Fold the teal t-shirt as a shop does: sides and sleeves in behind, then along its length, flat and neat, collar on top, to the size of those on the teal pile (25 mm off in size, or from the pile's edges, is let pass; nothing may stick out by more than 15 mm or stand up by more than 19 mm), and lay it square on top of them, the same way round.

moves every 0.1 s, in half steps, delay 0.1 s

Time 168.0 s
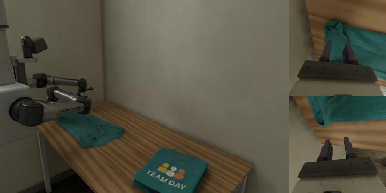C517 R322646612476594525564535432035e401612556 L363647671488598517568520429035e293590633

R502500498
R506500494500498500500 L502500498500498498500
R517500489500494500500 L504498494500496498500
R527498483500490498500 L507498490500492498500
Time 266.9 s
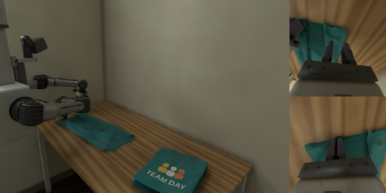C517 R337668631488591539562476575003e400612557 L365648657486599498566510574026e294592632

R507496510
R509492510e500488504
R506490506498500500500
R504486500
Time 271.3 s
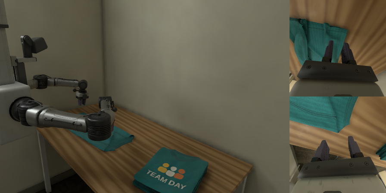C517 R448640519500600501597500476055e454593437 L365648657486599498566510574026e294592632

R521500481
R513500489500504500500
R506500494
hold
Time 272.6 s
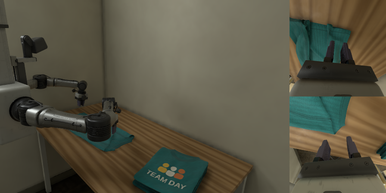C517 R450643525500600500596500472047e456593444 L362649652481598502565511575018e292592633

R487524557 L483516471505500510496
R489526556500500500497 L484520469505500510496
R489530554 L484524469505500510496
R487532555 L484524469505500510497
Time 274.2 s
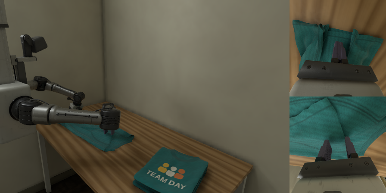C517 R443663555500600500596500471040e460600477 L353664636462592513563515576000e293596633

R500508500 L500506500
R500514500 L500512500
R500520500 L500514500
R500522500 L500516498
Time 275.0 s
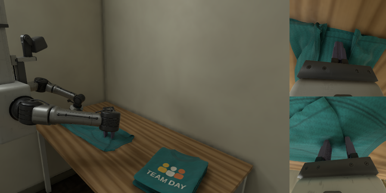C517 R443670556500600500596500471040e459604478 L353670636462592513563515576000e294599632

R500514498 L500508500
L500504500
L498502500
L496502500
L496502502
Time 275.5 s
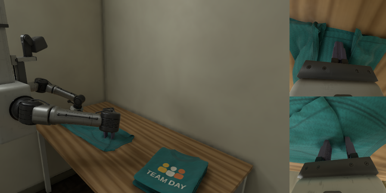C517 R443671556499600501596501472040e459604478 L353670636463592513563515576000e294599632

L492502504
L490502507
L488502507
L488502509
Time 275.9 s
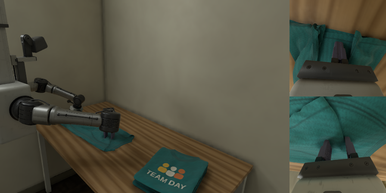C517 R443671556499600501596501472040e459604478 L352670637463592513563515576000e292599632

L488502509
L488502509
L486502507
L486502507
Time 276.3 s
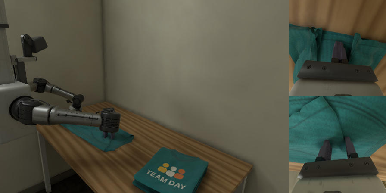C517 R443671556499600501596501472040e459604478 L350670639463592513563515576000e290599633

L486502509
L488502507
L492502506
L494502504
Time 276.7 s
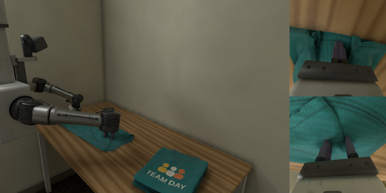C517 R443671556499600501596501472040e459604478 L348670640463592513563515576000e289599633

hold
hold
hold
L496496500
L496488500
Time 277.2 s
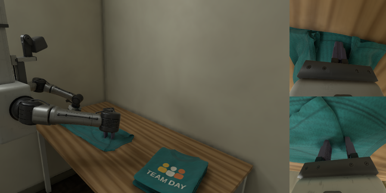C517 R443671556499600501596501472040e459604478 L348670641463592513563515576000e289599633

L498478500
L500472498500500500534
L500472492
L501476486
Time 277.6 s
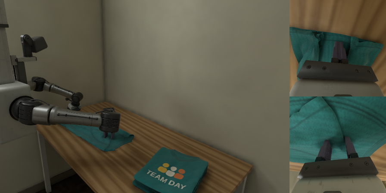C517 R443671556499600501596501472040e459604478 L348665640463592513563515576000e288597634

L501484476e504484500
L502490470
L504494466
L504496464
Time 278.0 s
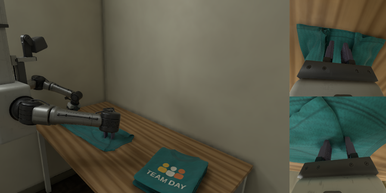C517 R443671556499600501596501472040e459604478 L349662633463592513563515576034e288594634

L504496464
L504496464
L504496464
L504496464
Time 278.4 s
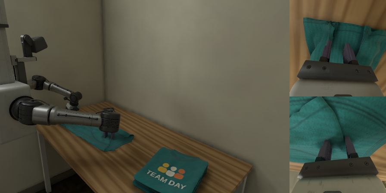C517 R443671556499600501596501472040e459604478 L350661627463592513563515576034e290594633

L503496472
L501498482
L500500492
hold
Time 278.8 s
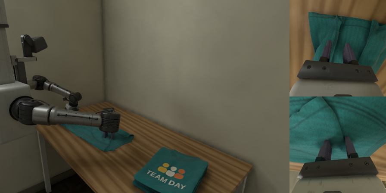C517 R443671556499600501596501472040e459604478 L350661623463592513563515576034e291594633

hold
L498500500
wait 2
L496502498500500500496
L494504496
L492510494
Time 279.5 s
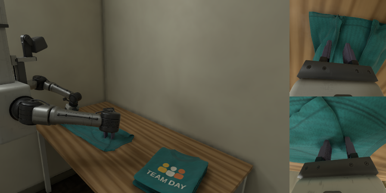C517 R443671556499600501596501472040e459604478 L350661622463592513563515576034e291595633

L492512494
L490516493
L492518494
L494522494
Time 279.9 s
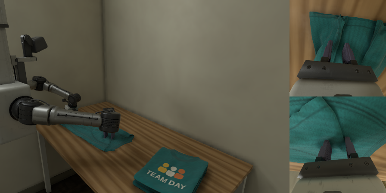C517 R443671556499600501596501472040e459604478 L348664621463592513563515576030e290596633

L496522496
L498520498500500500497
L498514500
L500508502500500500496
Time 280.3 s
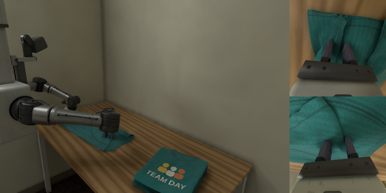C517 R443671556499600501596501472040e459604478 L348668620463592513563515576030e290599633

L502504504
L504502504500500502496
L504500504
L502500506500500500496
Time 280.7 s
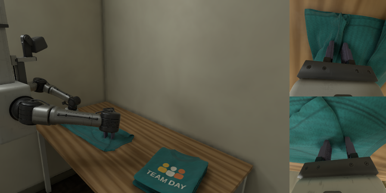C517 R443671556499600501596501472040e459604478 L349669621462592513563515576022e291599633

L502500506
L504502506500500500496
L504502504
L502502502500500500496
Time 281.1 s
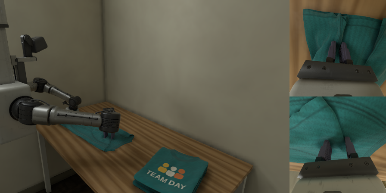C517 R443671556499600501596501472040e459604478 L350669622462592513563515576014e292599633

hold
L500500500500500500497
hold
L498500500500500500497
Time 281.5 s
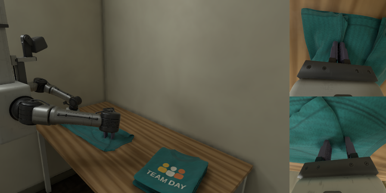C517 R443671556499600501596501472040e459604478 L350669623462592513563515576004e292599633

L498500500
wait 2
L498502500
hold
L500502500
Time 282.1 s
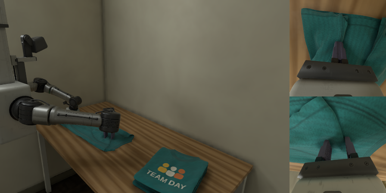C517 R443671556499600501596501472040e459604478 L350669623462592513563515576000e292599633

L502502502
L504502504
L504500506
L506500508
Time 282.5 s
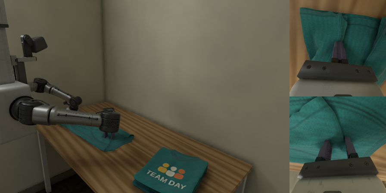C517 R443671556499600501596501472040e459604478 L350669623462592513563515576000e292600632

L506500508
L506500508
L506500508
L506500506
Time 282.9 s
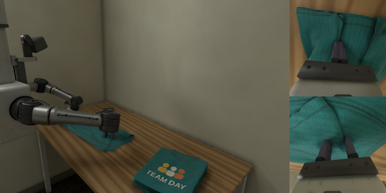C517 R443671556499600501596501472040e459604478 L352669625462592513563515576000e293600632

L506500506
L504500506
hold
hold
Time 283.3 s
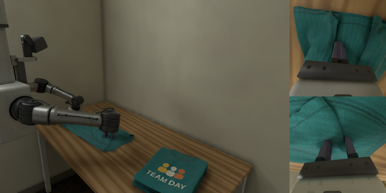C517 R443671556499600501596501472040e459604478 L353669626462592513563515576000e294600632

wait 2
L498496500
L498488500e502488500
L500476500e498478502
L500468500500500500540
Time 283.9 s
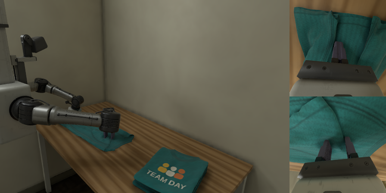C517 R443671556499600501596501472040e459604478 L353667626462592513563515576000e294597632

L500470494500500500540
L503472488500500496540
L505484480499500490540
L507492474499500486540
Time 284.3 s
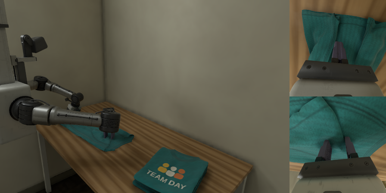C517 R443671556499600501596501472040e459604478 L354661624465593513563513576008e293595633

L508498468497498484540
L510502464497498482535
L510502462497498482500
L510504464497500482500
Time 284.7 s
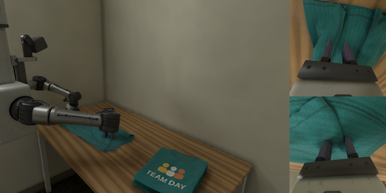C517 R443671556499600501596501472040e459604478 L356661618476596511564507577039e290596633

L510506466497500482500
L508510470497498484500
L505516476499498488500
L503524484
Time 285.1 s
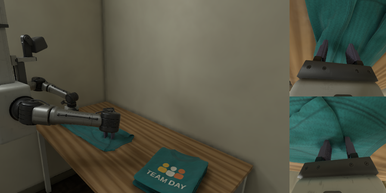C517 R443671556499600501596501472040e459604478 L358663611489599509564500577052e288598633

L500530492
L500534498
L500528500
L500518500500500500496
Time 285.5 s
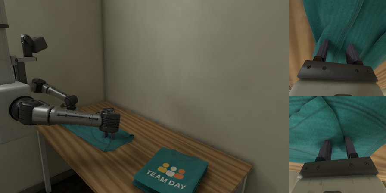C517 R443671556499600501596501472040e459604478 L358669610489599509564500577052e289602633

hold
L500502502
hold
L502500504500500500496
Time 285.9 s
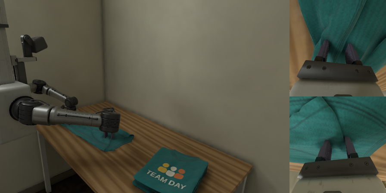C517 R443671556499600501596501472040e459604478 L358670610489599509564500577048e289603633

hold
L502500504500500500496
hold
L502500502500500500496
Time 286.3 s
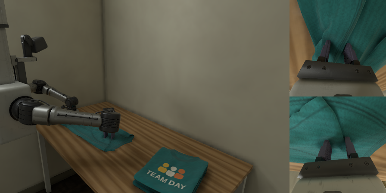C517 R443671556499600501596501472040e459604478 L359670611489599509564500577040e289603633

L500502502
L500502504500500500496
L500500504
L502500504500500500496e502494500
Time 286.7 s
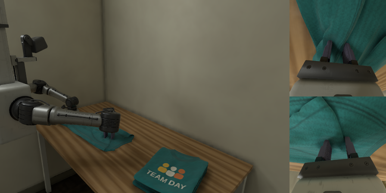C517 R443671556499600501596501472040e459604478 L359670612489599509564500577032e289603633

Le504490500
L502500502500500500496
L502500504
L500500504500500500496
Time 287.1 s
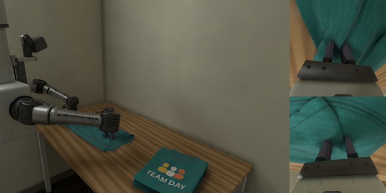C517 R443671556499600501596501472040e459604478 L360670612489599509564500577024e290601633

hold
L498502500500500500496
hold
L500502500500500500496
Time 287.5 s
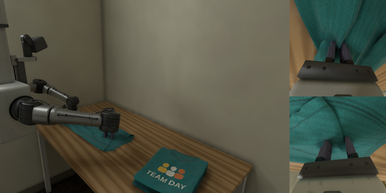C517 R443671556499600501596501472040e459604478 L360670612489599509564500577016e290602633

hold
L498500500500500500497
L498500500
L498500500500500500497
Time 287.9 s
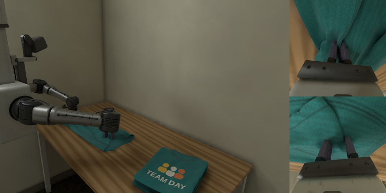C517 R443671556499600501596501472040e459604478 L360670612489599508564500577010e290602633

hold
L498502500500500500497
hold
hold
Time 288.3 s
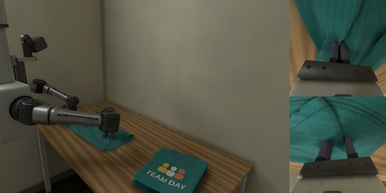C517 R443671556499600501596501472040e459604478 L360670613489599508564500577004e290602633

hold
L498498498
L498496498502500500505
L496492494502500502500
L494488492502500504500
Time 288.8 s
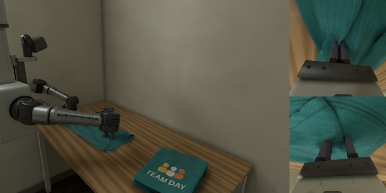C517 R443671556499600501596501472040e459604478 L359669612489599509564500577004e290601633

L495482490502500504500
L493478488504500504500
L493478488
L493478488502500504500
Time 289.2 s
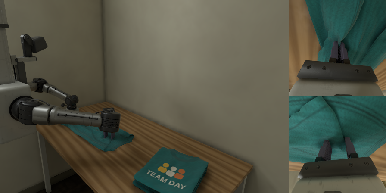C517 R443671556499600501596501472040e459604478 L358664609486598512564500577004e291599633

L491478488502500504500
L493478488504500504500
L493478488504500504500
L493478488502500504500
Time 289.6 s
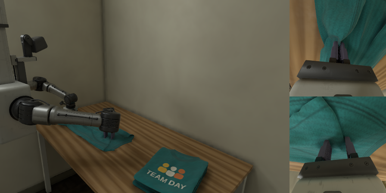C517 R443671556499600501596501472040e459604478 L357660607484598514564500577004e291596633

L493480490502500504500
L495484490
L496488492502500502500
L496492496
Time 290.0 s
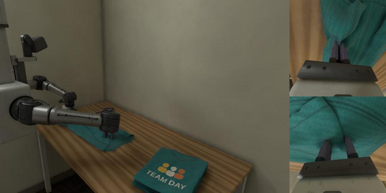C517 R443671556499600501596501472040e459604478 L356656605482597515564500577004e292594633

hold
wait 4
R500504498
R500496498
R498482498
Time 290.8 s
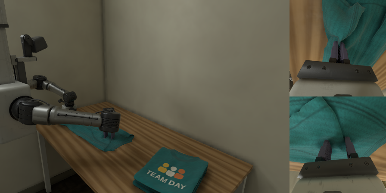C517 R443670556499600501596501472040e459604478 L355656605481597515564500577004e292594633

R498468500
R494458508500498500500
R483458517502492502496
R468470530502484506500
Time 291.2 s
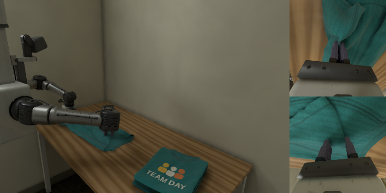C517 R442664556499600500596501473040e459601478 L355656605481597515564500577004e292594633

R460484542502478508500e496494542
R453494550503474510500e493498550
R449498551505474510496
R449500549503474510500
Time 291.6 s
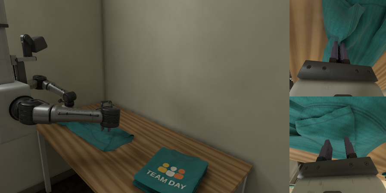C517 R433660565493600502599507489033e458601488 L355656605481597515564500577004e292593633

R449500549504474508496
R449500551504474508500
R449500551503474510496
R449500549503474510500
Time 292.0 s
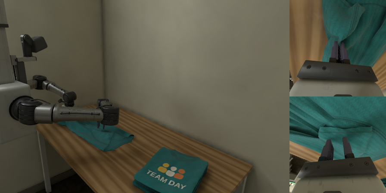C517 R421660577485599502598515510025e455603500 L355656605481597515564500577004e292593633

R449500549505474510496e479504555
R447500549505474510500
R449498551505476510496
R449500551503476510500
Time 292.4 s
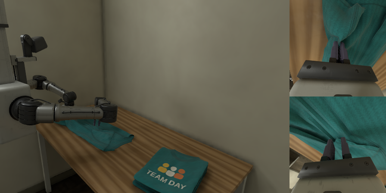C517 R410660588477597502593521529017e450605511 L355656605481597515564500577004e292594633

R449500549504474508496
R449498549504474508500
R449498551505474510497
R449500551503474510500
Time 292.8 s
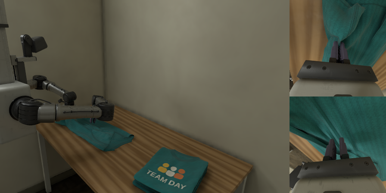C517 R401660597472596500586526545010e443608523 L355656605481597515564500577004e292593633

R449500549503474510497
R449500549503474510500e455504552
R449500549506474508497
R451502550506474508500
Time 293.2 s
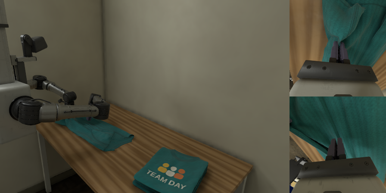C517 R389660609464593496572531563000e433610535 L355656605481597515564500577004e292593633

R456508546504476508500
R466522534502482506500
R477536523502490504500
R490544509502496502500
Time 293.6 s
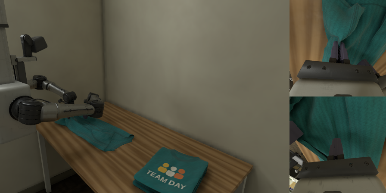C517 R382664617460591492561533572000e423613543 L355656605481597515564500577004e292593633

R496540502
R500530500
R500518502
R500508502
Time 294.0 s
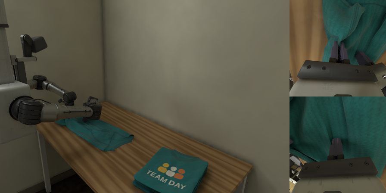C517 R381670617460591492560532573000e421617543 L355656605481597515564500577004e292593633

R500504500
hold
hold
R500506498 L500500500500500500509
R500508498
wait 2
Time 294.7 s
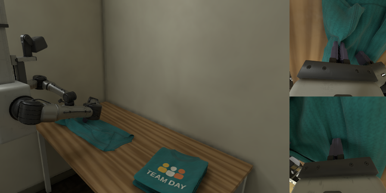C517 R381670618460591492560532573000e421617543 L355656605481597515564500577004e292593633

L498500496500500500509
L498498494
L497498490
L495496488
